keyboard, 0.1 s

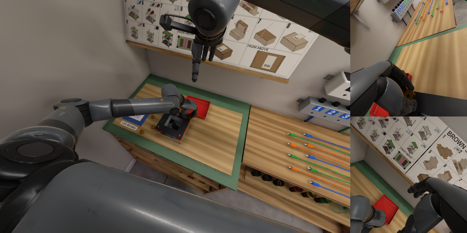R 77 259 377, 0 100 0, 27 0 96, 96, tips 17 -13 122, 29 106 123, 6 107 125, -18 107 121. L 80 609 414, -1 100 -1, -96 -1 -28, 18, tips 16 -28 123, 25 -62 124, 6 -64 124, -13 -41 58. Base. Head 16 56. Camera 712, 0 83 56, 100 0 0

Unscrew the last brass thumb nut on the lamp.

L> w1 q11 x14
